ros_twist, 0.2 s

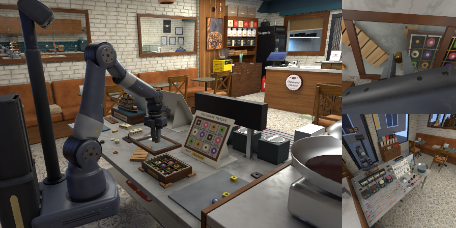R 420 162 121, 0 1 -100, 54 -84 -1, 17. Base. Camera 19 -913 561, 40 88 -26, 91 -42 -3

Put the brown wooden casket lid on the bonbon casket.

twist: {linear: {x: -0.013, y: -0.247, z: -0.006}, angular: {x: 0.00, y: 0.00, z: 0.00}}
gripper: {position: 0.000}
cmd_vel: {linear: {x: 0.000, y: 0.000}, angular: {z: 0.00}}
